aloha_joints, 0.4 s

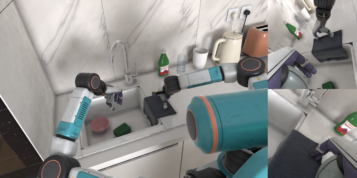R joints 111 25 -111 96 64 -68 89, 618 -42 931, 0 1 -100, 99 -17 -1, 74, tips 16 3 122, 24 92 122, 6 92 123, -9 32 79, -18 32 70. L joints 86 56 -54 97 97 -83 -14, 544 229 1069, 0 0 -100, -58 81 0, 33, tips 15 -24 122, 21 -71 123, 5 -71 122, -13 -72 119, -27 -74 108. Torso joints 333. Camera -125 307 1653, 77 -20 -60, -31 -95 -9
[1.503, 0.978, -0.943, 1.692, 1.696, -1.447, -0.246, 0.35, 0.015, -0.024, 0.122, 0.021, -0.071, 0.123, 0.005, -0.071, 0.122, -0.013, -0.072, 0.119, -0.027, -0.074, 0.108, 1.932, 0.438, -1.946, 1.668, 1.124, -1.192, 1.552, 0.80, 0.016, 0.003, 0.122, 0.024, 0.092, 0.122, 0.006, 0.092, 0.123, -0.009, 0.032, 0.079, -0.018, 0.032, 0.070, 0.333]

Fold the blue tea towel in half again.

[1.504, 0.976, -0.943, 1.688, 1.696, -1.447, -0.247, 0.35, 0.015, -0.024, 0.121, 0.021, -0.072, 0.122, 0.005, -0.071, 0.122, -0.013, -0.072, 0.119, -0.027, -0.074, 0.108, 1.924, 0.437, -1.950, 1.667, 1.123, -1.186, 1.553, 0.79, 0.015, 0.003, 0.122, 0.024, 0.092, 0.122, 0.007, 0.091, 0.124, -0.009, 0.032, 0.078, -0.018, 0.033, 0.071, 0.333]
